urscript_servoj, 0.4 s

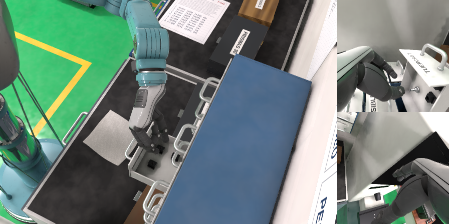R joints 125 6 -80 102 -90 100 -84, 343 49 521, 0 0 -100, 100 0 0, 96, tips 15 -12 123, 21 106 124, 4 106 125. L joints 21 64 -3 97 76 -57 -57, 518 471 329, 54 30 -79, -60 79 -11, 12, tips 15 -28 124, 16 -65 125, 6 -44 74. Torso joints 623. Camera 836 341 1035, -47 21 -86, 34 94 5
servoj([2.1858, 0.0999, -1.3995, 1.7757, -1.5715, 1.7419, -1.4695]) # right
rq_move(0) # right
set_thumb([0.015, -0.012, 0.123]) # right
set_index([0.021, 0.106, 0.124]) # right
set_middle([0.004, 0.106, 0.125]) # right
servoj([0.3745, 1.1245, -0.0460, 1.6904, 1.3204, -0.9887, -0.9953]) # left
rq_move(224) # left
set_thumb([0.015, -0.028, 0.124]) # left
set_index([0.016, -0.065, 0.125]) # left
set_middle([0.006, -0.044, 0.074]) # left
set_torso([0.623])

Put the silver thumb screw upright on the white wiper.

servoj([0.4334, 1.0476, -0.0947, 1.5421, 1.3977, -0.9444, -1.3096]) # left
rq_move(255) # left
set_thumb([0.016, -0.036, 0.123]) # left
set_index([0.016, -0.057, 0.124]) # left
set_middle([0.006, -0.044, 0.073]) # left
